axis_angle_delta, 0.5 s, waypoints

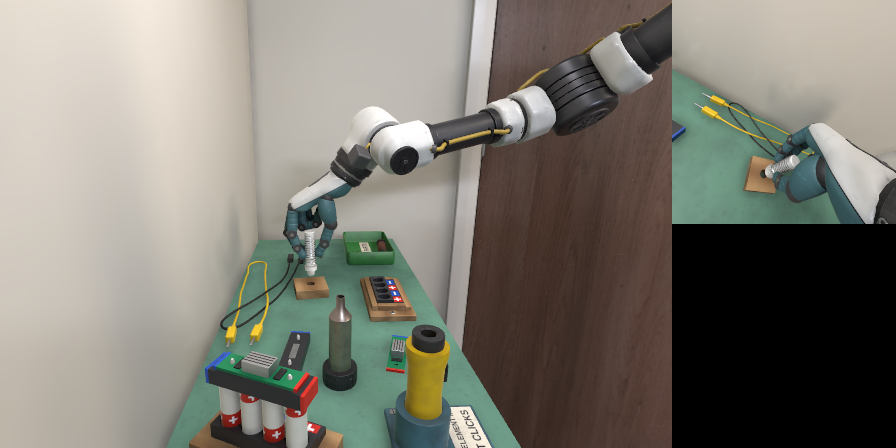R 393 -666 878, 0 0 -100, 76 -64 0, 11, tips 15 34 123, 25 60 126, 7 60 125, -10 40 61, -21 39 56. Base. Camera 707 -95 1103, -52 -81 -27, -84 54 1

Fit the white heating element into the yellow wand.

position: 1.0 4.6 9.0; rotation: -0.05 -0.03 1.00 3.0; gripper: 0.0; thumb: 0.2 1.4 -0.5; index: -0.3 -1.0 -0.4; middle: -0.1 -0.7 -0.3; ring: -0.1 0.1 -0.4; little: 0.0 0.1 -0.4
base: 0.0 0.0 0.0
